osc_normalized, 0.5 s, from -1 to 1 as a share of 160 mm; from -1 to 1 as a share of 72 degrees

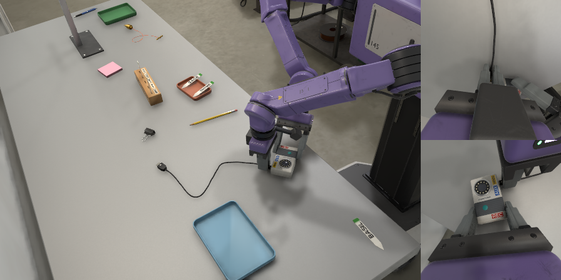R 508 38 21, 52 41 -75, 61 -79 -1, 62. L 591 40 19, 0 2 -100, -79 -62 -1, 10. Camera 979 678 862, -25 -67 -70, -89 44 -11

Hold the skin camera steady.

[0.005, -0.010, 0.000, 0.003, 0.003, -0.011, -0.11, -0.003, 0.020, -0.004, 0.013, 0.013, 0.038, 1.00]
